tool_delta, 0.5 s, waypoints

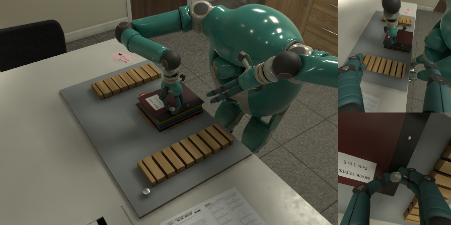R 7 855 969, 1 100 0, 82 -1 -58, 15, tips 0 -16 145, 12 16 146, -12 16 146. L 186 619 805, -49 70 52, 73 1 68, 126, tips 0 75 145, 12 -74 147, -12 -74 147. Base. Camera 947, 0 67 74, 100 0 0

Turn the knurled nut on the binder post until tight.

R500501499500500627485t500527485i500478490m500479491 L500500500 B500500500
